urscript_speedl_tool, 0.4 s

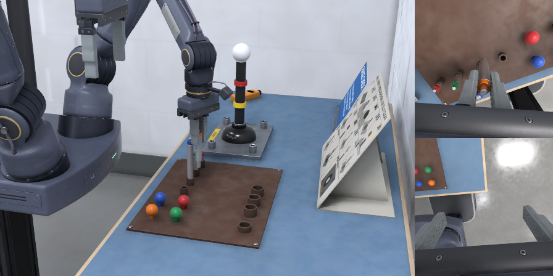R -175 254 987, 0 100 0, -24 0 -97, 110. L -20 568 1408, 0 100 0, -68 0 -73, 16. Base. Camera 1482, 0 37 93, 100 -1 0

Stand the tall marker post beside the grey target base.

speedl(in_tool([0.000, -0.001, 0.000, 0.00, 0.00, 0.00]), a=5) # right
rq_move(0) # right
speedl(in_tool([-0.040, -0.221, -0.051, 0.01, 0.01, 0.00]), a=5) # left
rq_move(239) # left
set_base([0.000, 0.000, 0.000])
